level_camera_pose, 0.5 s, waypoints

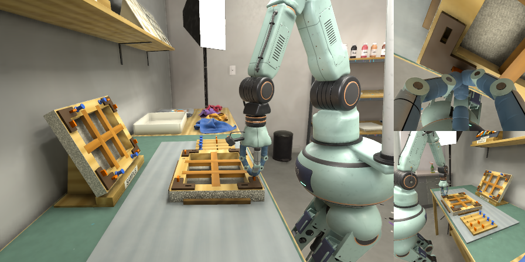R 165 316 671, 0 100 0, 7 0 100, 0, tips 0 -4 145, 6 6 147, -6 6 148. Base. Camera 398, -1 26 97, 100 4 0
R541579418500600500507500600000t500500500i500500500m500500500 B500500500

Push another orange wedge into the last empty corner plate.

R541573418500600500507500600003t500509496i485489490m516489489
